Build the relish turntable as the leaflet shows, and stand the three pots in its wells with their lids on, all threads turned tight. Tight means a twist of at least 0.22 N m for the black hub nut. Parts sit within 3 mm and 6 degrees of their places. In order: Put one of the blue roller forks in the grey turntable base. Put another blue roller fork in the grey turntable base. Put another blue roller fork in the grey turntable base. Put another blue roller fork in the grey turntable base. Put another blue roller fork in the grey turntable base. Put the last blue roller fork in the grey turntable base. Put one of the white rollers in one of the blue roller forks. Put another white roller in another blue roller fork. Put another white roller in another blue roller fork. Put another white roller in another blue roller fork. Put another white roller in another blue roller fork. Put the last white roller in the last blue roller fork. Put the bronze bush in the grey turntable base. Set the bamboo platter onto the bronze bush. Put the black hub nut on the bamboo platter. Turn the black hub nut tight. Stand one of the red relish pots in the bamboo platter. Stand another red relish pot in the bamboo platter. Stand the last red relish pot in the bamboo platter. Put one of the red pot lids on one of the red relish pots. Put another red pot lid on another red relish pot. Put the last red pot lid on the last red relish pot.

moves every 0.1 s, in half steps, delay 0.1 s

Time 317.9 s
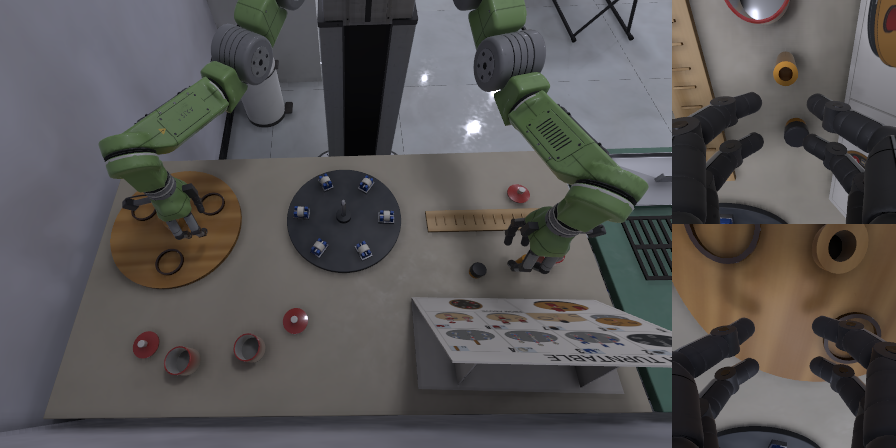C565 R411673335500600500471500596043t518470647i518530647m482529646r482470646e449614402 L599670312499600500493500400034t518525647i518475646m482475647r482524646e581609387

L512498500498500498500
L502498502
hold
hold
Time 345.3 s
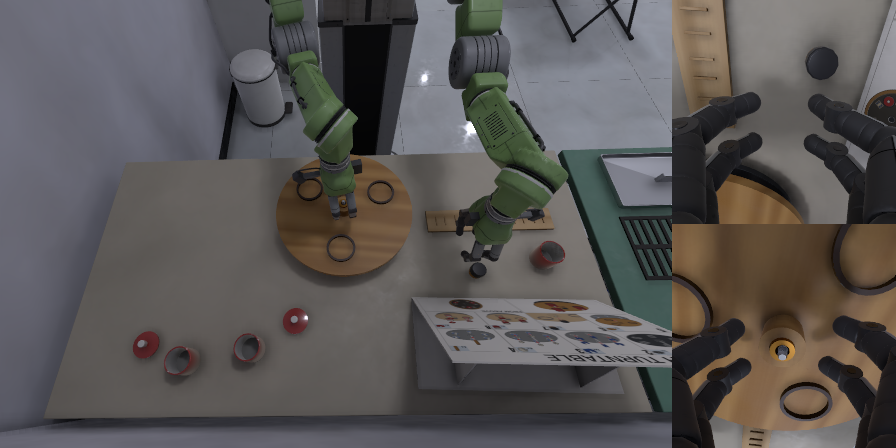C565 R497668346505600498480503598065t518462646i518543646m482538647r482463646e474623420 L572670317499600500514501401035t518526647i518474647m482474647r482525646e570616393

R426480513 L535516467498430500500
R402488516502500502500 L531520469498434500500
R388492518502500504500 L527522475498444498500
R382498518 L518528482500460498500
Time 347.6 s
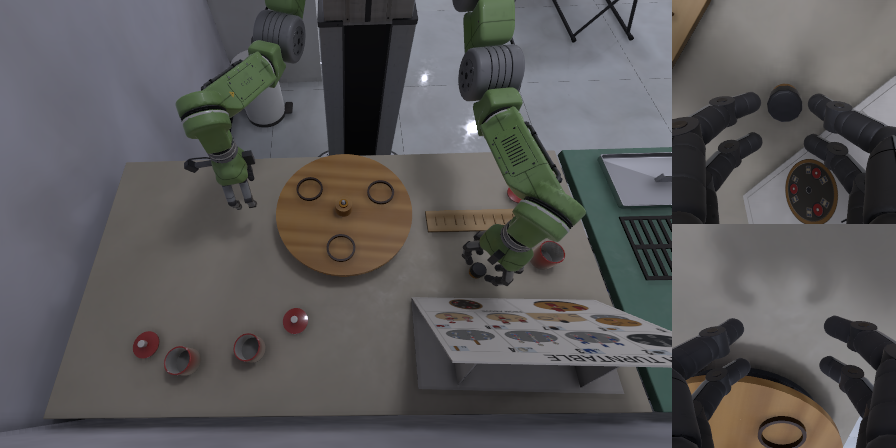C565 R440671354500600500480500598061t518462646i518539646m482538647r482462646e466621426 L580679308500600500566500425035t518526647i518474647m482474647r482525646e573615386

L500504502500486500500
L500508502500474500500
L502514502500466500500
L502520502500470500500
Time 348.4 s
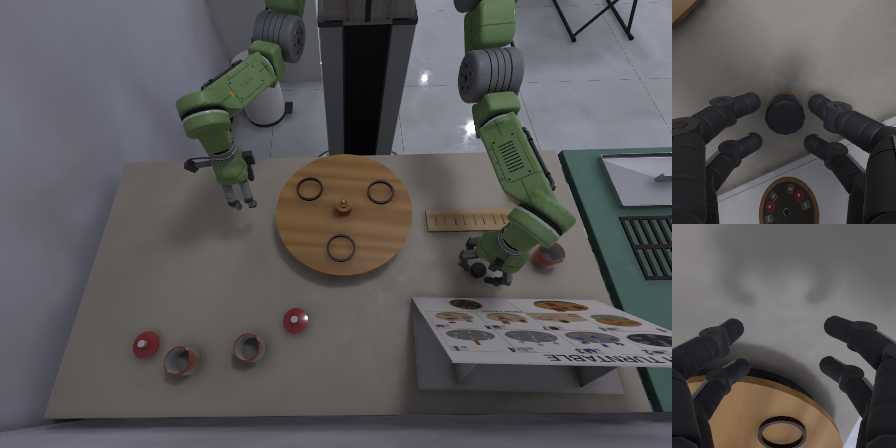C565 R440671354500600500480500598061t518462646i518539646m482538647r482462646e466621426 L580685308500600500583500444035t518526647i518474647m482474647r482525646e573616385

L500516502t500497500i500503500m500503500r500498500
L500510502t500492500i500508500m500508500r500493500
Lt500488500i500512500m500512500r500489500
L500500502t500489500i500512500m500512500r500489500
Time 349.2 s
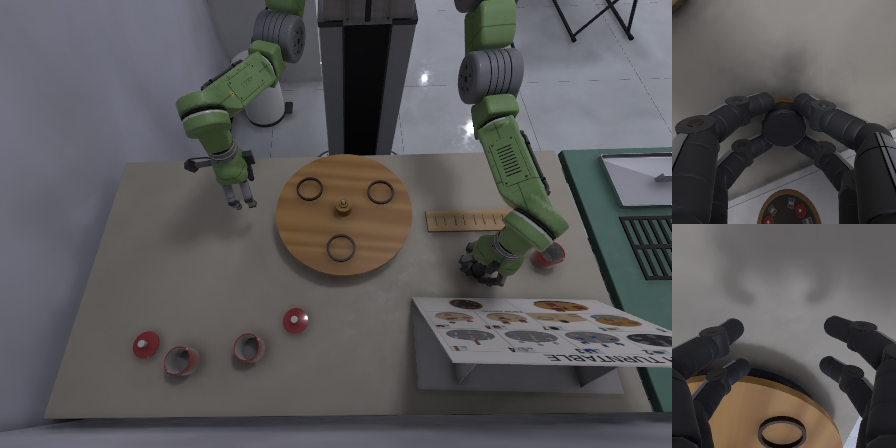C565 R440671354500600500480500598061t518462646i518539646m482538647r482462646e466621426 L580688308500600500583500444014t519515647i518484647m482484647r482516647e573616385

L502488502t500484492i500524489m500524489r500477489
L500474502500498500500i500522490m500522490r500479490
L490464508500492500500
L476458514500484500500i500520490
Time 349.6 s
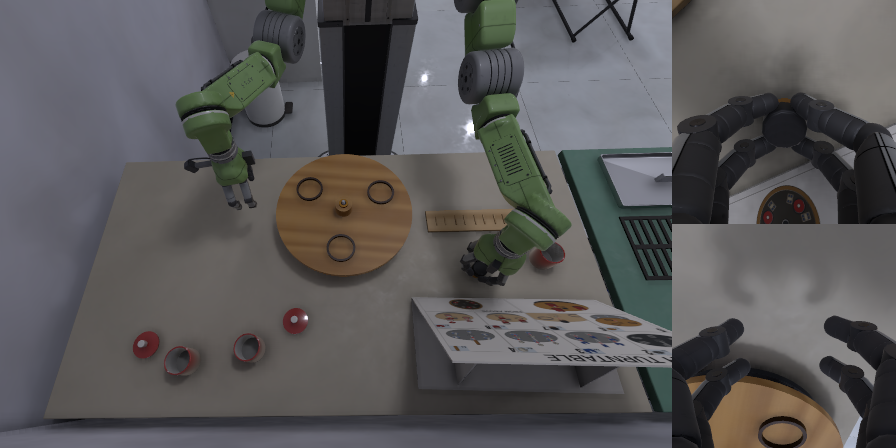C565 R440671354500600500480500598061t518462646i518539646m482538647r482462646e466621426 L580685308500600500583500445008t519512646i518488646m482487646r482514646e573616386

L452452523500470500500
L429450533500456500500
L409454544500440500500
L395456552502430500500
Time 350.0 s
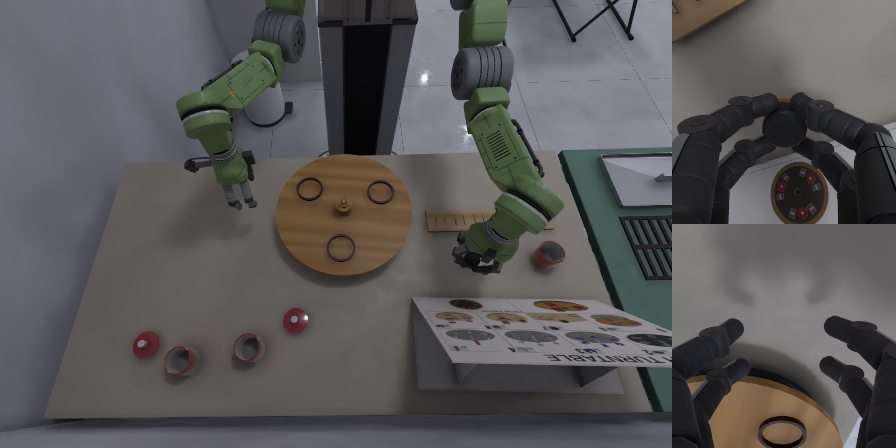C565 R440671354500600500480500598061t518462646i518539646m482538647r482462646e466621426 L569676313500600499594500467008t520512645i518488646m482487646r482514646e568619392

L387460556502426500500
L385462554502426500500
L387468554502426502500
L387470554500424502500
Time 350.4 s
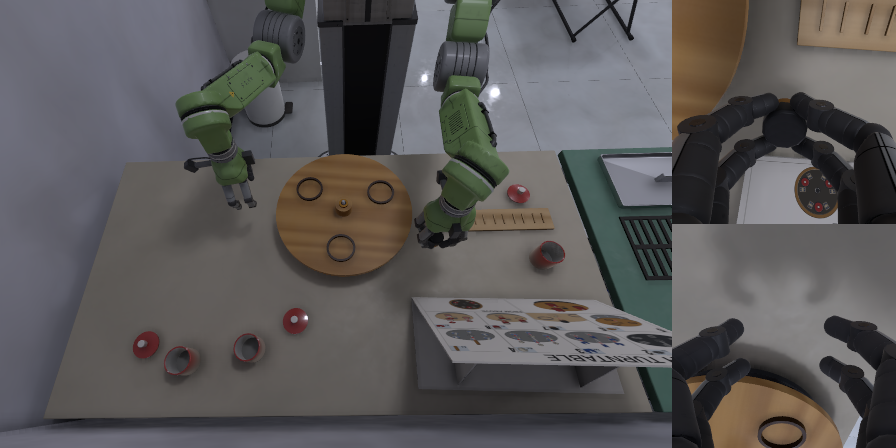C565 R440671354500600500480500598061t518462646i518539646m482538647r482462646e466621426 L546668324501600499598499518008t520512645i518488646m482488646r482514646e560622399

L387474556502424500500
L387476556502424500500
L387480554500426502500
L391486554500428502500
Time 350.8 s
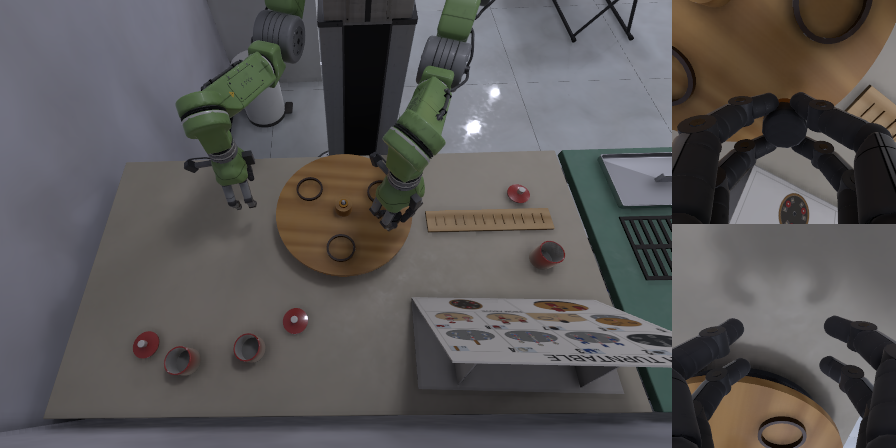C565 R440671354500600500480500598061t518462646i518539646m482538647r482462646e466621426 L523663335501600500575500566008t520512645i518488646m482488646r482514646e552623403

L403492548502434502500
L417496540502444502500
L443498529500460502500t498487494i501519491m501520490r501479489
L466500519500476502500
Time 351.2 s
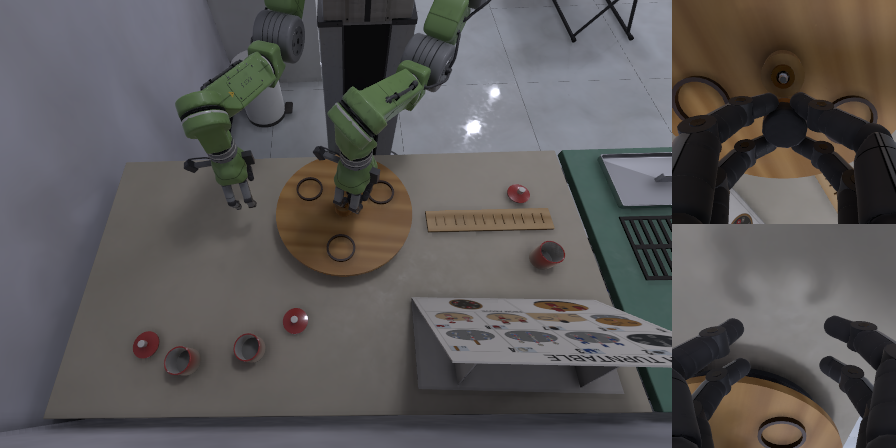C565 R439671354500600500480500598061t518462646i518539646m482538647r482462646e466621426 L503662344501600500540500592008t519512645i518488646m482488646r482514646e545623404

L486500510
Li501520491m501520490r501480490
hold
hold
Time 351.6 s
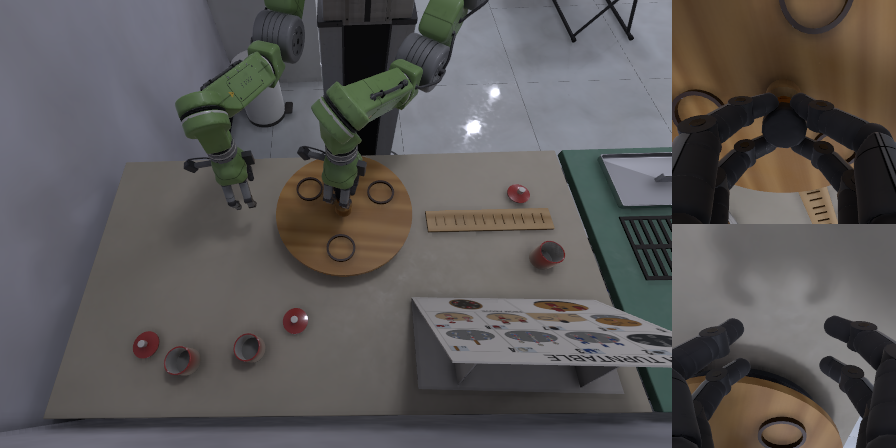C565 R440671354500600500480500598061t518462646i518539646m482538647r482462646e466621426 L500662346500600500533500594008t519512646i518488646m482487646r482513645e544623405

hold
L502498502500498500500
L504498502i501520491m501520490r501479490
Li501520491m501520490r501479490
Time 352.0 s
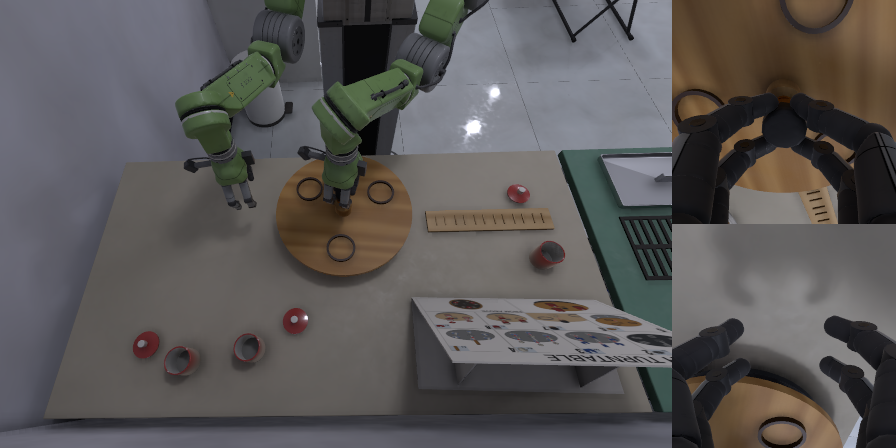C565 R439671354500600500480500598061t518462646i518539646m482538647r482462646e466621426 L500662346500600500532500595008t519512646i518488646m482487646r482513645e544623405

Li501520490m501520490r501480490
Li501520490m501520490r501480490
Li501520491m501520490r501479490
L502500502i501520491m501520490r501479490
L500506502498500498500i501520491m501520490r501479490
L500512500498500496500i501520491m501520490r501479490
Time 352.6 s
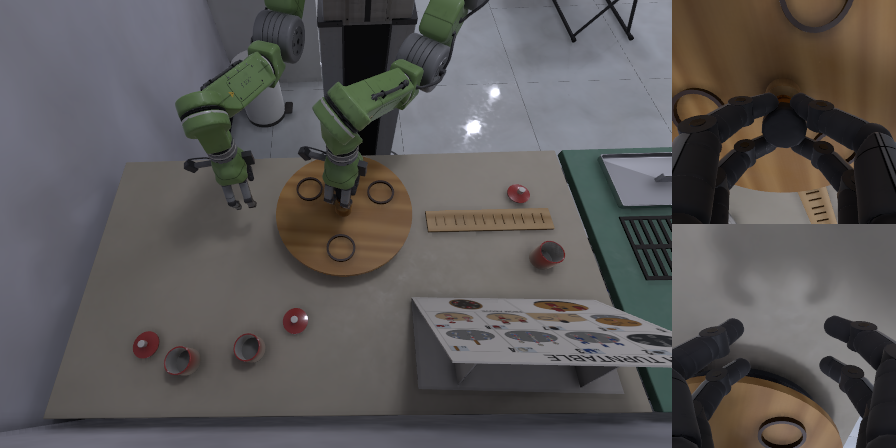C565 R440671354500600500480500598061t518462646i518539646m482538647r482462646e466621426 L500663346501600500532500595008t519512646i518488646m482487646r482513645e544624405

L500512500i501520491m501520490r501479490
L502510502500500498500i501520491m501520490r501479490
L502508504i501520491m501520490r501479490
L502506504i502520491m502520491r501479490
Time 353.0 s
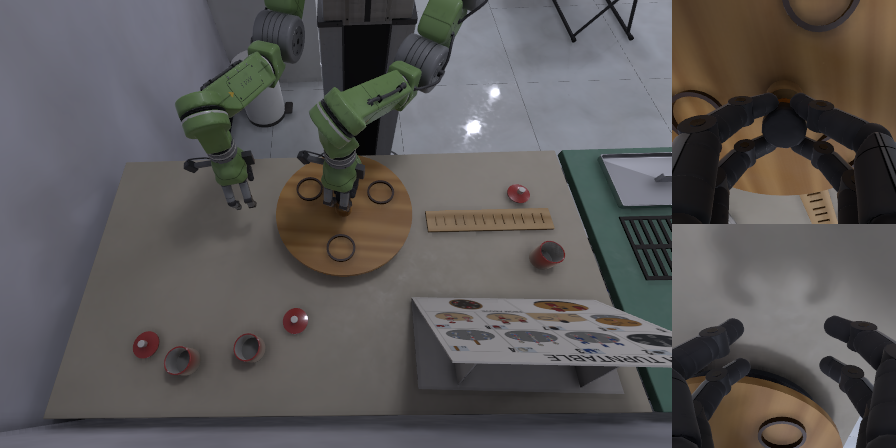C565 R439671354500600500480500598061t518462646i518539646m482538647r482462646e466621426 L500665345503600500532499595008t519512646i518488646m482487646r482513645e544624405

L502504502i502520491m502520491r502479490
Li502519491m502520491r502479490
Li502519491m502520491r502479490
Li502519491m502520491r502479490
L502502502500504500500t499484493i502523489m502524488r502475487
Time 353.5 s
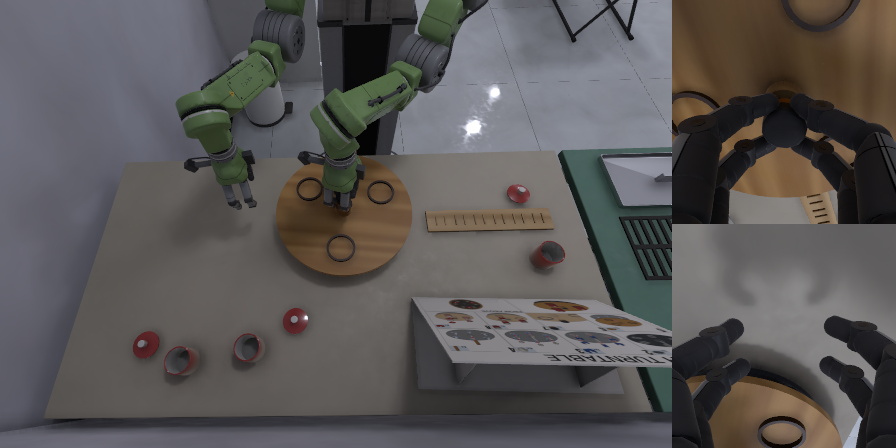C565 R440671354500600500480500598061t518462646i518539646m482538647r482462646e466621426 L500665346502600500532500595008t519512646i518488646m482488646r482513646e544624405

L502500502500524500500t499482491i502526486m502527485r502472484
L502500502500548500500i502526486m502527485r502472484
L502502502502578500500t498482491i502526486m502527485r502472484
L502500502502600500500i502526486m502526486r502472484
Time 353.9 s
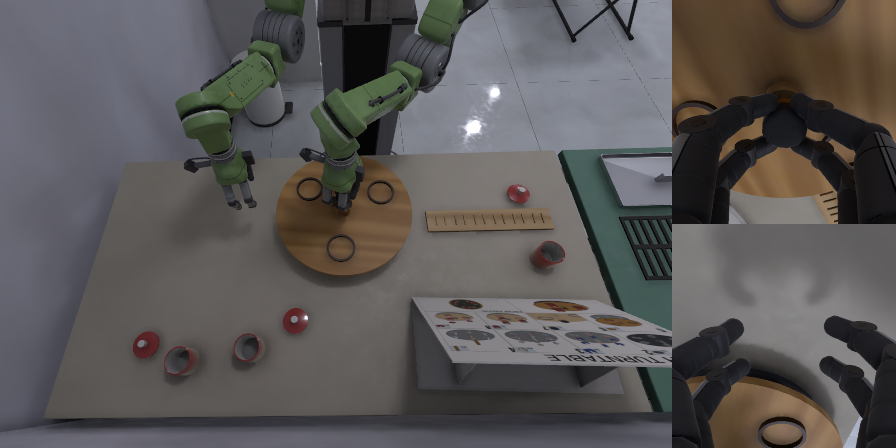C565 R440671354500600500480500598061t518462646i518539646m482538647r482462646e466621426 L500666346502600499553500585007t519511645i518488645m482488645r482513645e544624405

L502500502502612500500i502526486m502527486r502472484
L502500502502614500500i502527486m502527486r502472484
L502500502502614500500i502527486m502527486r502472484
L502500502500614500500i502526486m502527486r502472484
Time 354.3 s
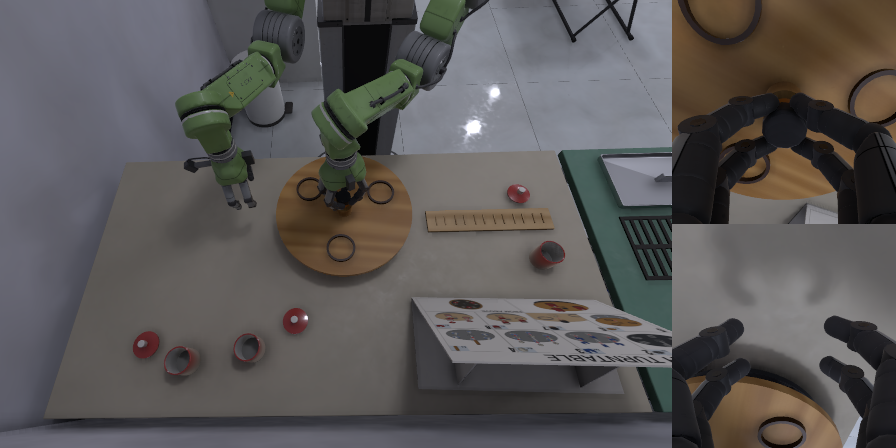C565 R440671354500600500480500598061t518462646i518539646m482538647r482462646e466621426 L500666346501600500597499523007t519511645i518488645m482488645r482513645e544622405

L502500502500614500500i502526486m502527486r502472484
L502500500500614500500i502527486m502527486r502472484
L502500500502614500500i502527486m502527486r502472484
L502500500502614502500i502527485m502527485r502472484
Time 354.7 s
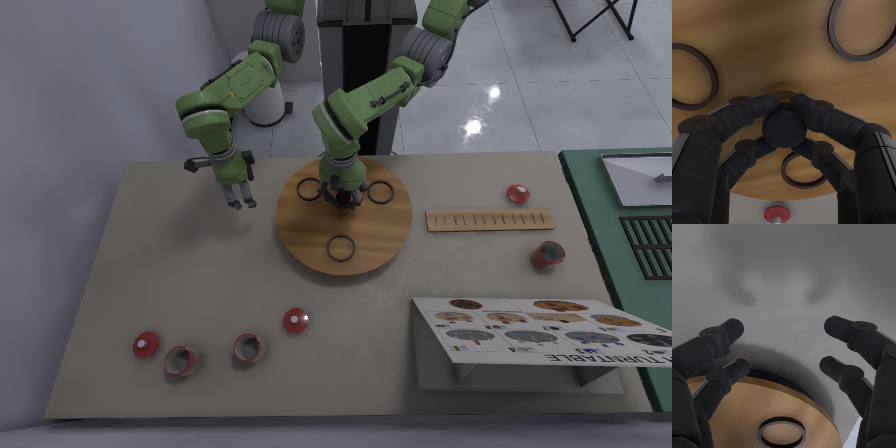C565 R440671354500600500480500598061t518462646i518539646m482538647r482462646e466621426 L500666346501600500583499445007t519511645i518488645m482488645r482513645e545621406

L502500500500614502500i502527486m502527486r502472484e504486500
R502500502 L502500500500614502500i502527485m502527485r502472484
L502502500498614500500i502527485m502527485r502472484
L502500500498614500500i502527485m502527485r502472484
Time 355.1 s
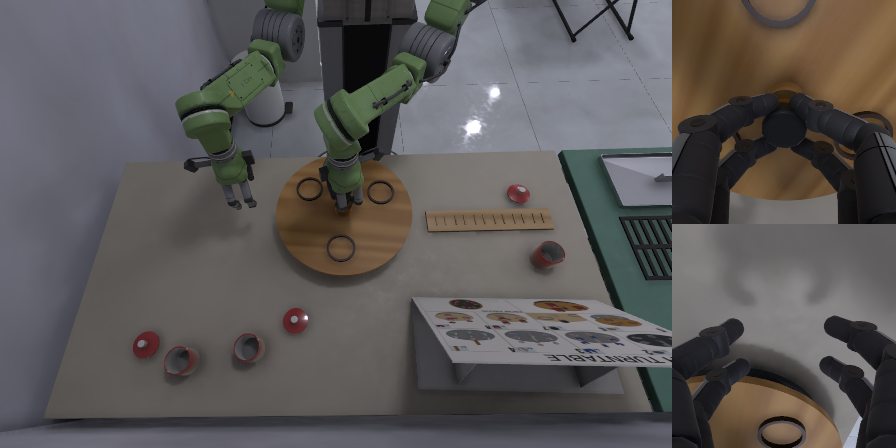C565 R440671354500600500480500598061t518462646i518539646m482538647r482462646e466620426 L501666346500600501517501401007t519511645i518488645m482488645r482513645e545618406

L502500500500614500500i502527485m502527485r502472484
L502500500500614500500i502527485m502527485r502472484
L502500502500614500500i502527485m502527485r502472484
L502500502500614502500i502527485m502527485r502472484
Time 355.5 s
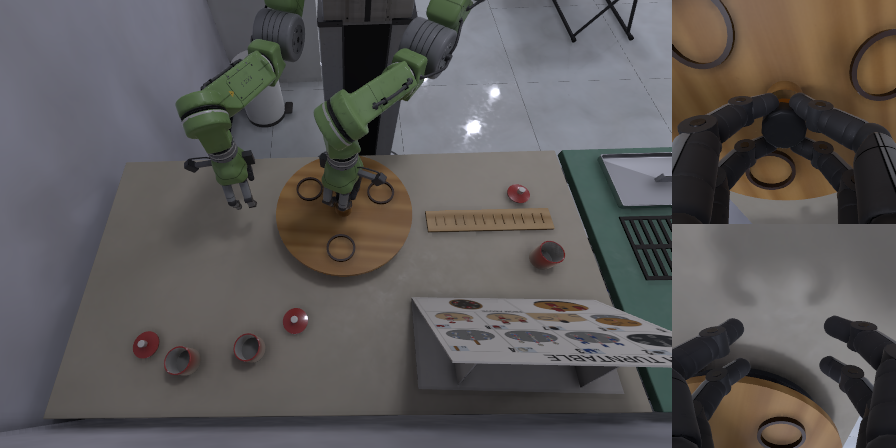C565 R440671354500600500480500598061t518462646i518539646m482538647r482462646e466620426 L501666346500600500440500420007t519511645i518488645m482488645r482513645e546616407

L502500502500614502500i502527485m502527485r502472484
L500500502500614500500i502527485m502527485r502472484
L500502502500614500500i502527485m502527485r502472484
L502502502500616500500i502527485m502527485r502472484
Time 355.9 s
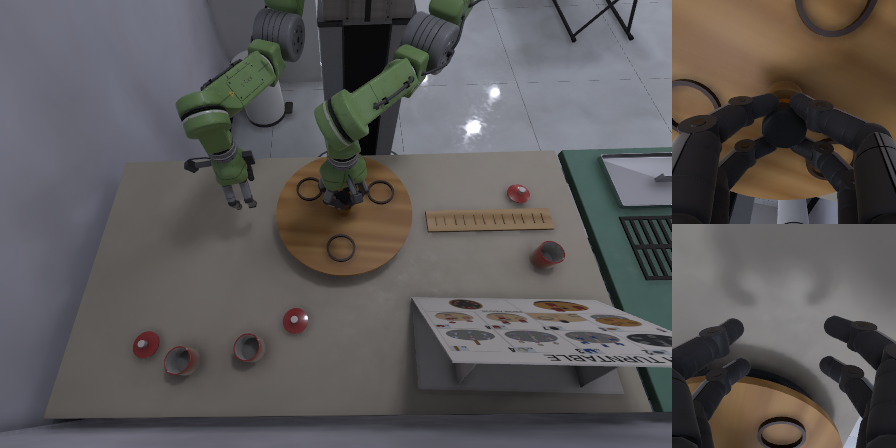C565 R440671354500600500480500598061t518462646i518539646m482538647r482462646e466620426 L501666346501600500401501488007t519511645i518488645m482488645r482513645e546613407

L502500502500614502500i502527485m502527485r502472484
L502502502500610500500i502527485m502527485r502472484
L502500502500592500500i503527485m502527485r502472484
L502500502500568500500i503527485m503527485r502472484
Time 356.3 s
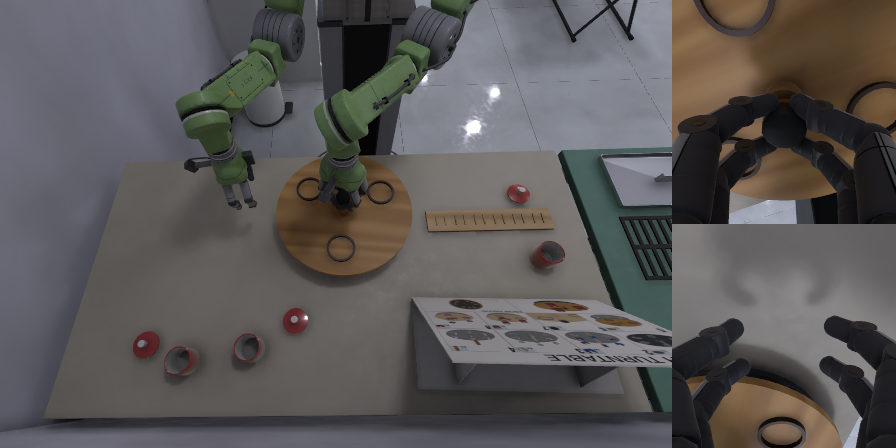C565 R440671354500600500480500598061t518462646i518539646m482538647r482462646e466620426 L501666346501600500422501562007t519511645i518488645m482488645r482513645e546610408

L502500502500536500500i503527485m503527485r502472484
L502500502500514500500i503527485m503527485r503472484
Li503527485m503527485r503472484
Li503527485m503527485r503472484
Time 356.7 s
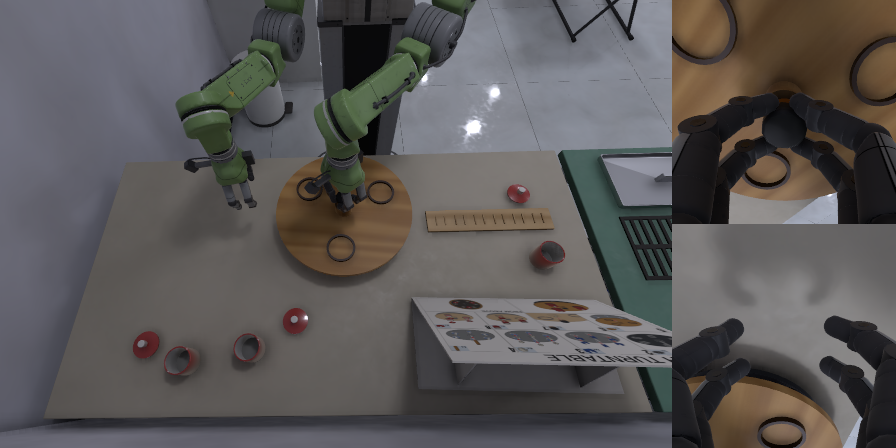C565 R440671354500600500480500598061t518462646i518539646m482538647r482462646e466620426 L501666346500600500439501579007t519511645i518488645m482488645r482513645e546610408

Lt498486494i502521490m502521490r502478489
Lt499495498i501507497m501508497r501492497
Lt500501500i500499500m500499500r500501500
Lt500501500i500499500m500499500r500501500
Lt500502500i500499500m500499500r500501500
Lt500502500i500498500m500498500r500502500
L502500502500496500500t499506500i500494500m500494500r500506500
L502500502500478500500t499509500i500491500m500491500r500509500
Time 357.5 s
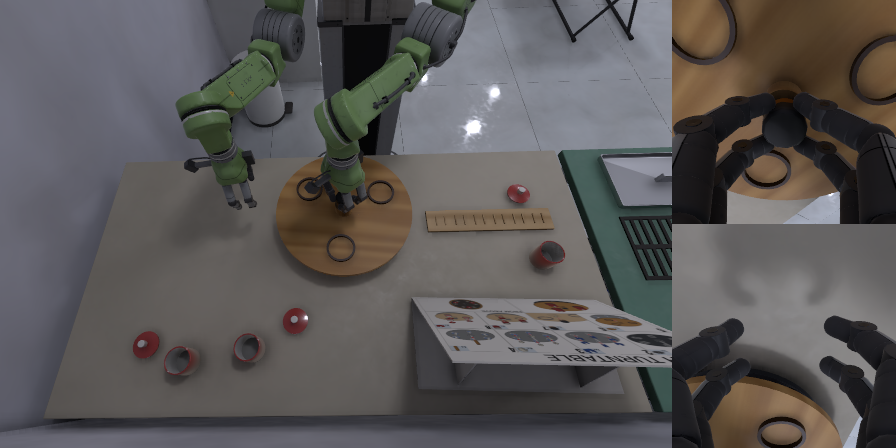C565 R440671354500600500480500598061t518462646i518539646m482538647r482462646e466620426 L501666346500600500438500578016t519516646i518484646m482484646r482517645e546610408

L500498502500454500500t499510501i500490501m500490501r500510501
L500498502500424500500t499505501i500495501m500495501r500504501
L502496502500402500500t500501501i500499501m500499501r500500501
L502498502500392500500t500499500i500501500m500501500
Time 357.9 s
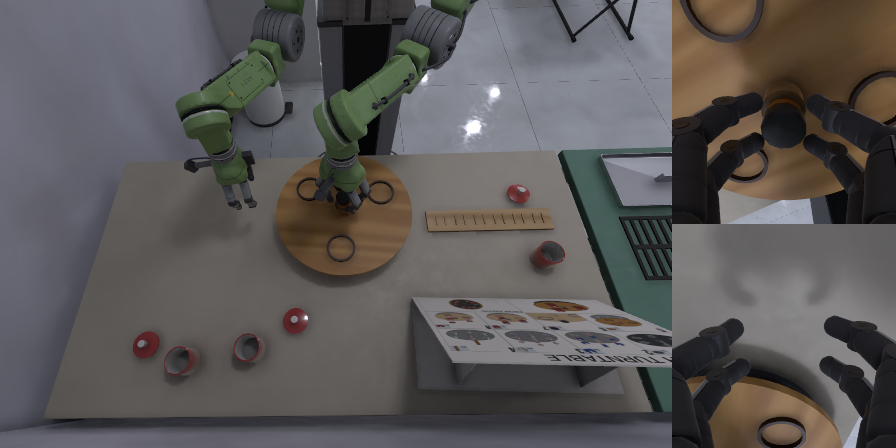C565 R440671354500600500480500598061t518462646i518539646m482538647r482462646e466620426 L501666346501600500408500540032t518524647i518476647m482476647r482524646e546612407

L502498500498390500500
L502498500500388500500
L502498502500388502500
L502498502500388500500
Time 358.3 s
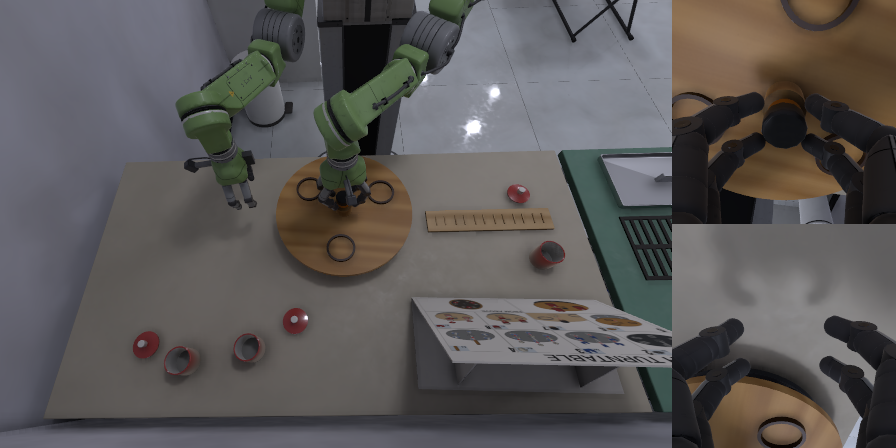C565 R440671354500600500480500598061t518462646i518539646m482538647r482462646e466620426 L501666345500600501407500463030t518523647i518477647m482477647r482523647e546614407

L502500502500390500500
L500498502500390500500
L502498502500390500500
L502498502500388500500
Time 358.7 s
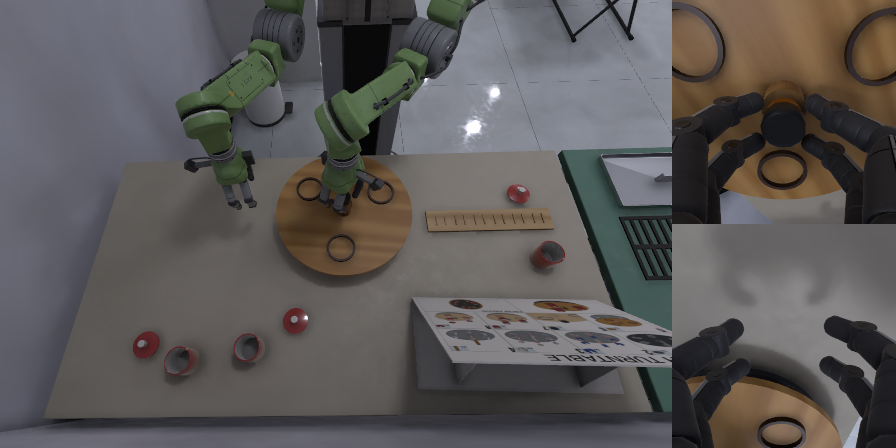C565 R440671354500600500480500598061t518462646i518539646m482538647r482462646e466620426 L501666346500600500461500408030t518523647i518477647m482477647r482523647e546617407

L502498502500388500500
L502498502500390500500
L502500502500390500500
L502500502500388500500
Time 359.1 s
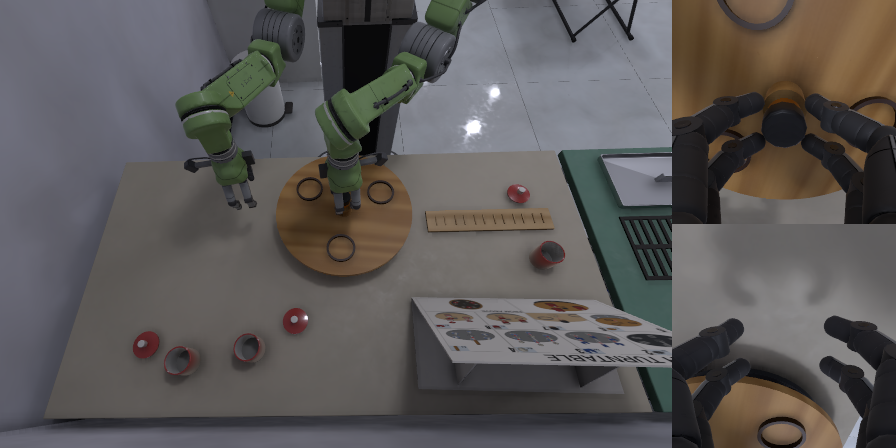C565 R440671354500600500480500598061t518462646i518539646m482538647r482462646e466620426 L501666345499600500538500408030t518523647i518477647m482477647r482523647e546619406

L502500502500388500500
L502498502500390500500
L500498502500390500500
L500498502502388500500
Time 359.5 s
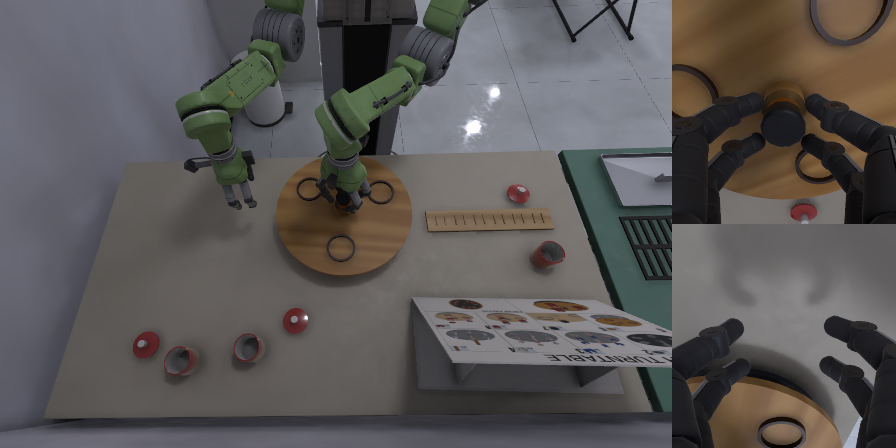C565 R440671354500600500480500598061t518462646i518539646m482538647r482462646e466620426 L501666346500600500593500463030t518523647i518477647m482477647r482523647e545621406

L502498500500390500500
L504498502500390500500
L502498502500390500500
L502498502500388500500
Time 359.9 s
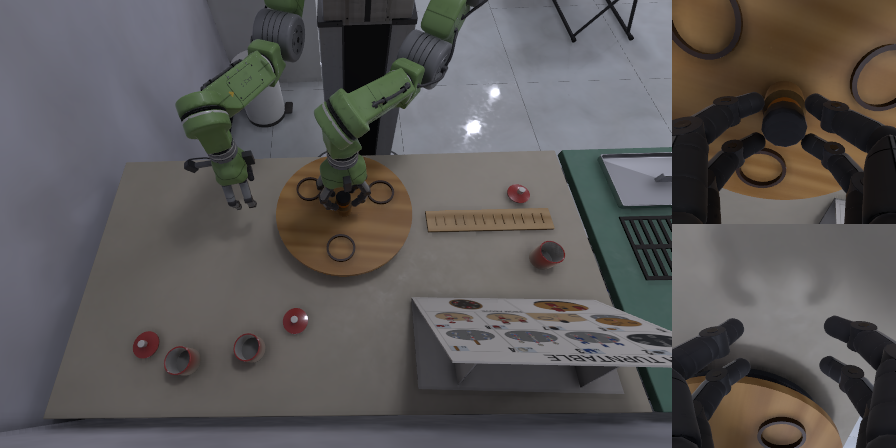C565 R440671354500600500480500598061t518462646i518539646m482538647r482462646e466620426 L501666346500600500592500540030t518523647i518477647m482477647r482523647e545623406

L502498502500388500500
L502500502500390500500
L502498502500392500500t500497500i500503500m500503500r500497500
L502498502498410500500t500492500i500508500m500508500r500491500
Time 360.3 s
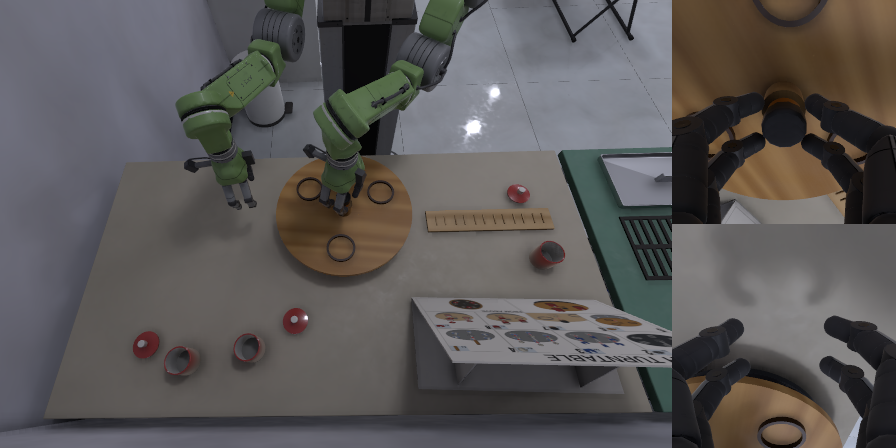C565 R440671354500600500480500598061t518462646i518539646m482538647r482462646e466620426 L501665345500600500537500593029t518523647i518477647m482477647r482523647e544624405

L502498502500434500500t500491500i500509500m500509500r500491500
L502498502500466500500t500494498i500510497m500510497r500490497
L502498502500488500500t500486494i500522491m500521491r500479491
Lt500478488i500531483m500530483r500469482
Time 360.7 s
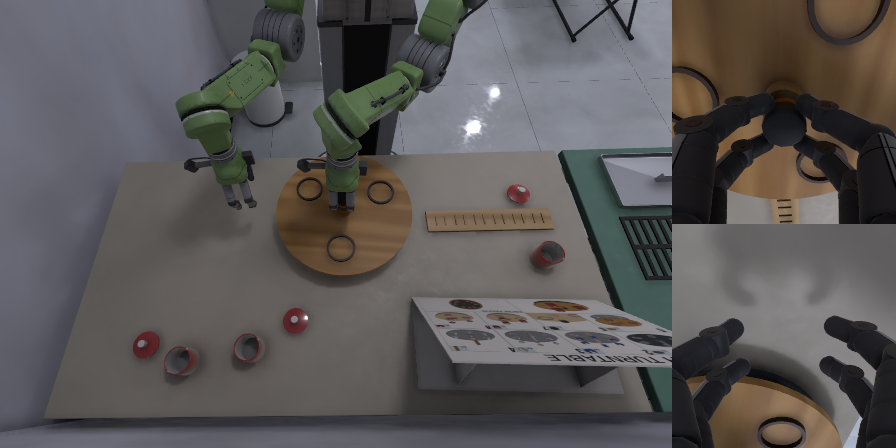C565 R440671354500600500480500598061t518462646i518539646m482538647r482462646e466620426 L501666346501600500507500600013t519515646i518486646m482487645r482514646e544624405

Lt500477488i500531482m500530483r500469482
Lt499480490m500528485
L502496502500504502500i500530483r500470483
L500496502500522502500
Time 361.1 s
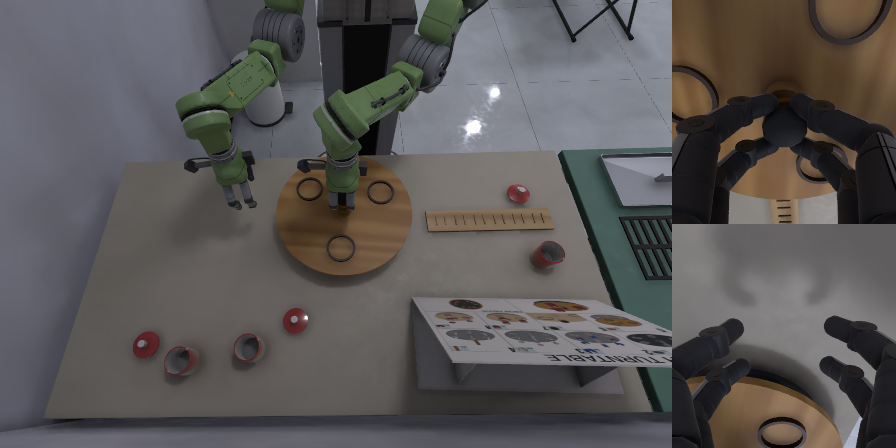C565 R440671354500600500480500598061t518462646i518539646m482538647r482462646e466620426 L501666345500600500508500600007t520511644i518488645m482489644r482512645e545624405

L500496502500544500500m500528484
L500496504498574500500
L500498502498596500500
L502498502500606500500
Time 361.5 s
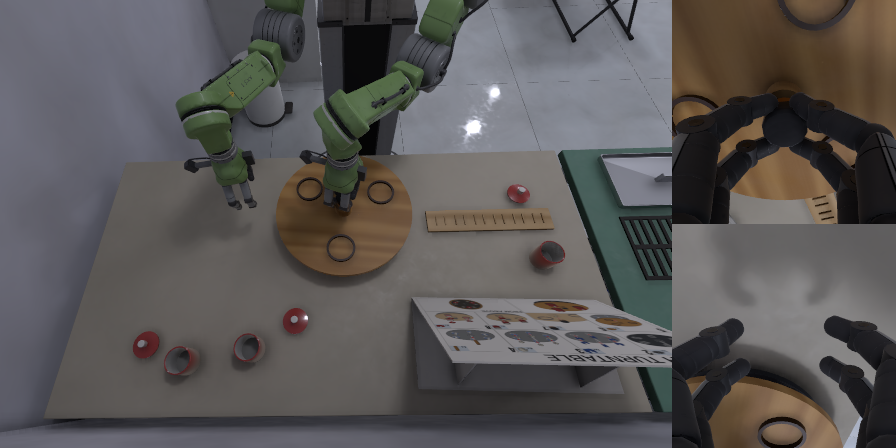C565 R440671354500600500480500598061t518462646i518539646m482538647r482462646e466620426 L501666345500600499552500585007t520511644i518488645m482490644r482512645e545624406

L502498504500608500500
L502498502500610500500
L502498502500610500500
L502498502500610500500
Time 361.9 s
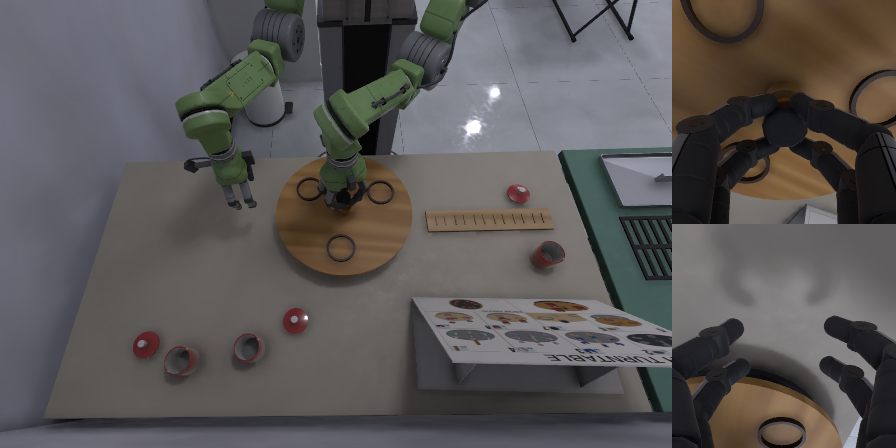C565 R440671354500600500480500598061t518462646i518539646m482538647r482462646e466620426 L500666345500600500597500524007t520511644i518488645m482490644r482512645e545623406

L502498502500610500500
L502498502500608500500
L504498502500608500500
L504498502500610500500
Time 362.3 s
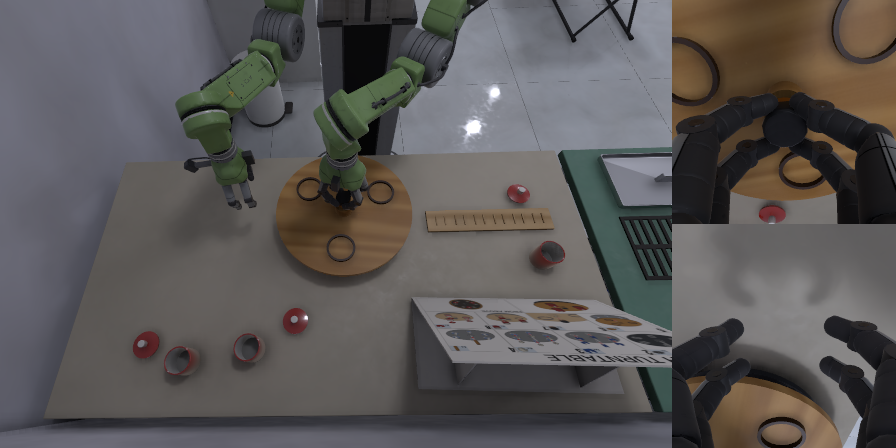C565 R440671354500600500480500598061t518462646i518539646m482538647r482462646e466620426 L500666346500600500586500449007t520511644i518488645m482490644r482512645e545621406

L504498502500610500500
L504498502500608500500
L504498500500608500500
L504498500500610500500
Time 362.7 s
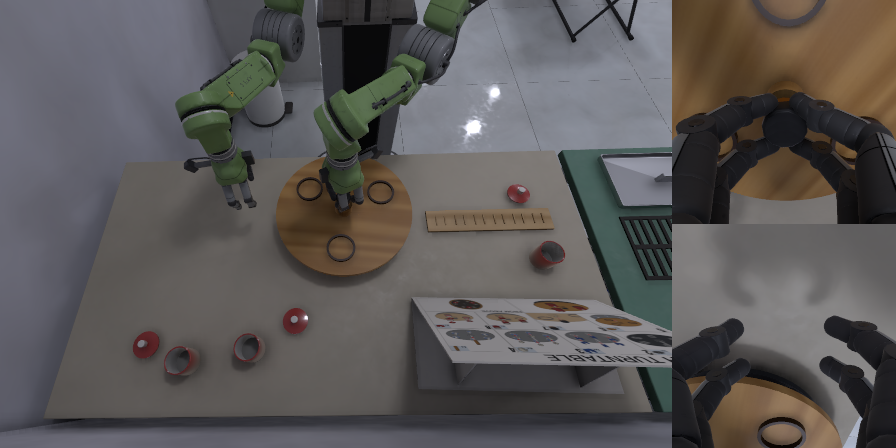C565 R439671354500600500480500598061t518462646i518539646m482538647r482462646e466620426 L500666346500600501526501403007t520511644i518487645m482490644r482512645e545619406

L502498500500610500500
L502498500500608500500
L502498500498608502500
L502498500498610502500
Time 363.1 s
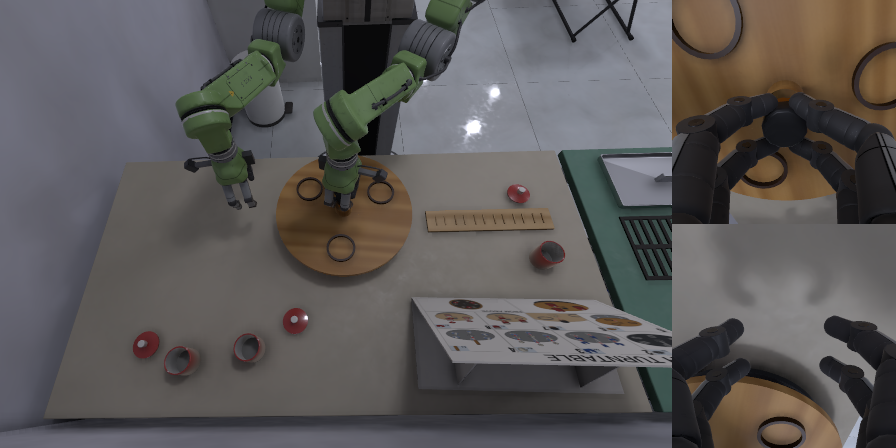C565 R440671354500600500480500598061t518462646i518539646m482538647r482462646e466620426 L500666346500600501451500413007t520511644i518487645m482490644r482512645e546617407

L502498500500610500500
L502498500500610500500
L502498500500608500500
L502498500500608500500
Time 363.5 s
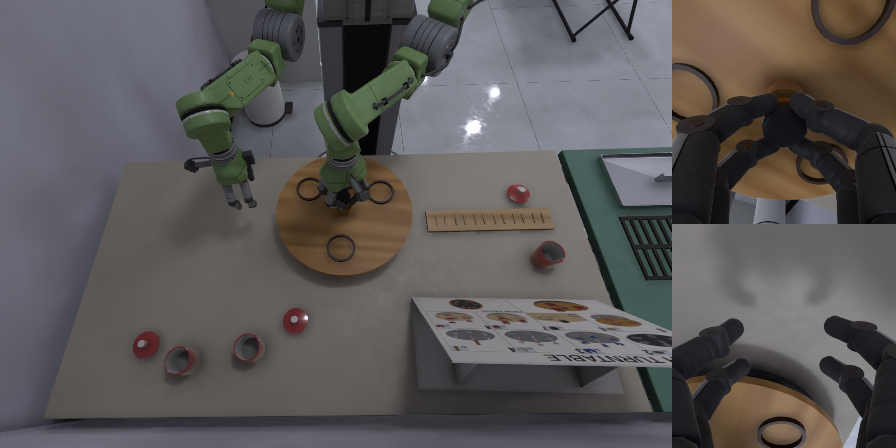C565 R440671354500600500480500598061t518462646i518539646m482538647r482462646e466620426 L501666346500600501404500473007t520511644i518487645m482490644r482512645e546615407

L500498500500610500500
L500498500500610502500
L500498500500610502500
L500498500500608500500
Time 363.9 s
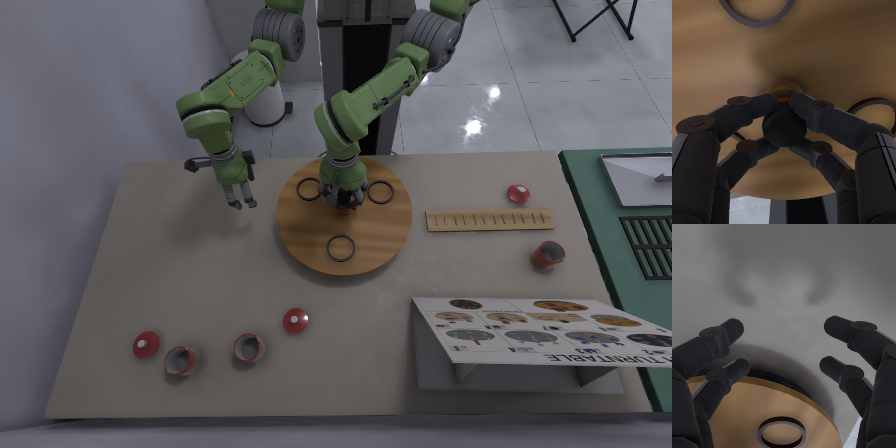C565 R440671354500600500480500598061t518462646i518539646m482538647r482462646e466620426 L501666346500600501412500548007t520511644i518487645m482490644r482512645e546612407

L500498500498606500500
L500498502500588500500
L500498502500564500500
L500498502500534500500
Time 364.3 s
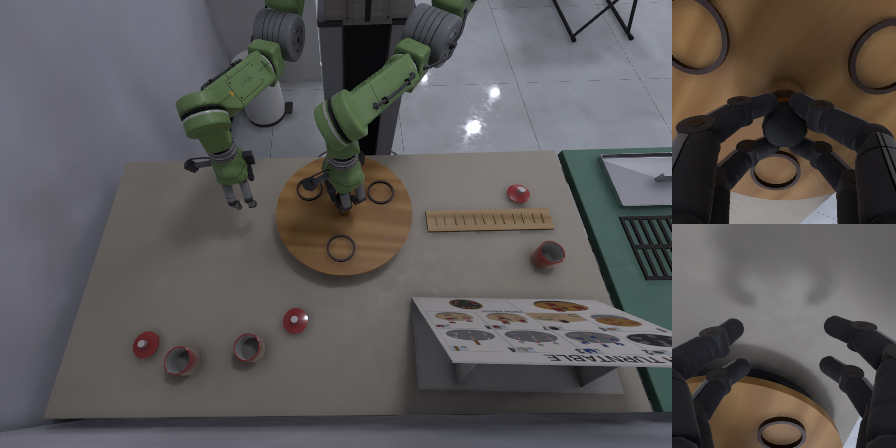C565 R440671354500600500480500598061t518462646i518539646m482538647r482462646e466620426 L501666346501600500457500590007t520511644i518488645m482490644r482512645e546610407

L500498502500514502500
hold
L500498502500500500500
Li500530483m500527485
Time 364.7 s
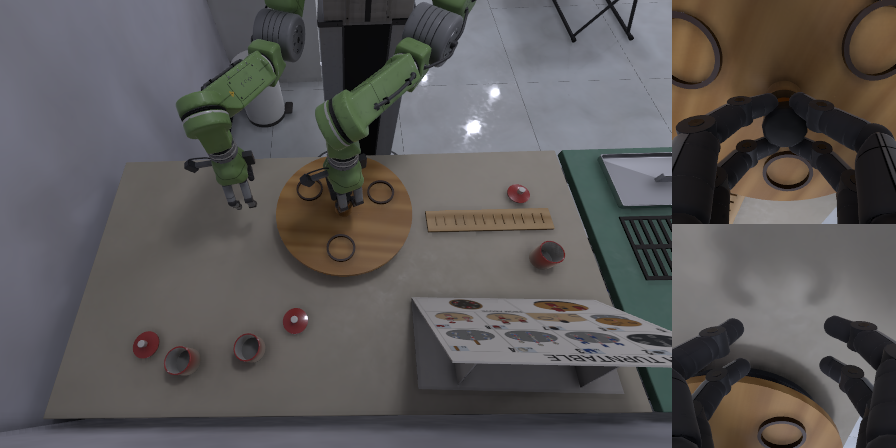C565 R440671354500600500480500598061t518462646i518539646m482538647r482462646e466620426 L501666346500600500463500593007t520511644i518488645m482490644r482512645e546610408

L500496502t499489494i500521489m500518490r500480489
Lt499501500i500504498m500501499r500497498
Lt499511502i500491501m500489502r500510501
Lt499512502i500489501m500487502r500511502
Lt498512502i500489501m500486502r500511502
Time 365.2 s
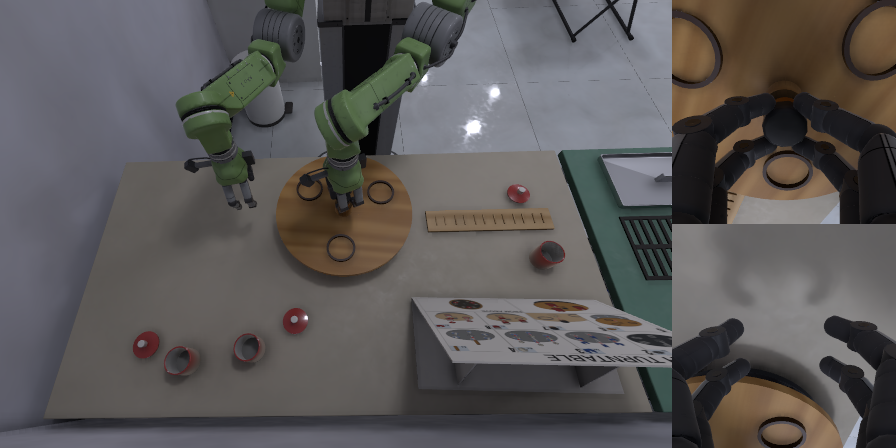C565 R440671354500600500480500598061t518462646i518539646m482538647r482462646e466620426 L501666346500600500463500593022t519520646i518481646m482482646r482519646e546609408

L502498502500496500500t499504501i500494501m500493501r500506501
L502500502500478500500i500499500m500498500r500501500
L502500502500454500500t500498500i500501500m500501500
Re500502498 L502500502500426500500e500496500
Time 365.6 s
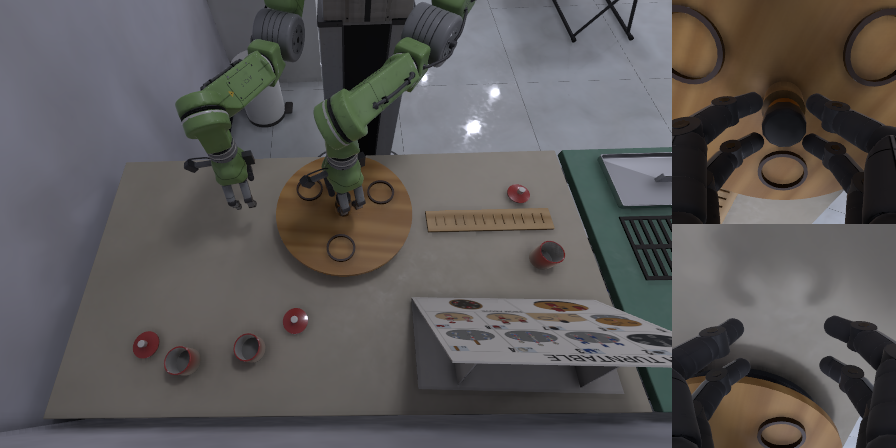C565 R440671354500600500480500598061t518462646i518539646m482538647r482462646e466620426 L500666346500600500449500586031t518524647i518476646m482476646r482524647e546610407

L502498502500404500500
L502498502500394500500
L502500502500392500500
L502498502498392500500
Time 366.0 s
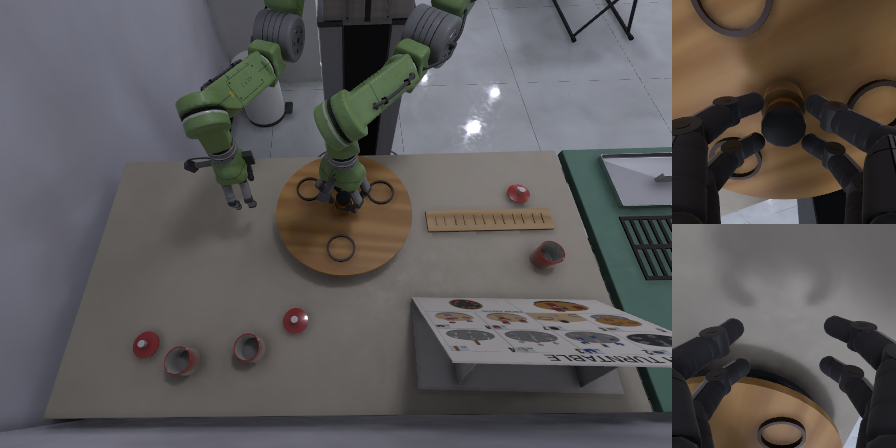C565 R440671354500600500480500598061t518462646i518539646m482538647r482462646e466621426 L501666346500600501405500531030t518523647i518477646m482476646r482523647e546611407

L502498502500392500500
L502500502500390500500
L502500502500390500500
L502498502500392500500
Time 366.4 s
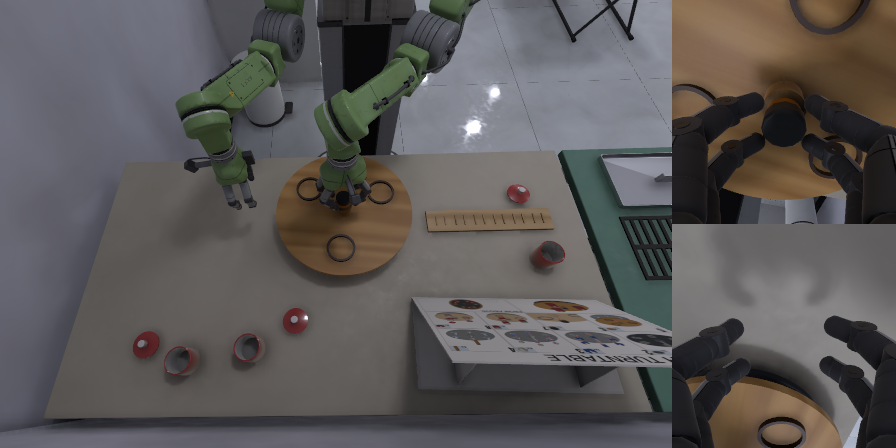C565 R440671354500600500480500598061t518462646i518539646m482538647r482462646e466621426 L501666346500600500411500455030t518523647i518477646m482477646r482523647e546614407

L502498502500392500500
L502500502500392500500
L502500502500390500500
L502498502500390500500
